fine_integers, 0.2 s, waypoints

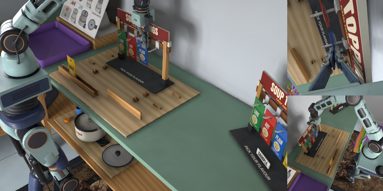R 630 -77 217, 9 0 -100, 100 2 9, 1. Base. Camera -392 -1250 1050, 53 61 -59, 76 -65 0
62959,-7664,21676,21508,22008,1026,137,0,0,0

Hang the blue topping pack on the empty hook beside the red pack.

62942,-7670,21689,21512,22008,1030,1637,-10,26,0
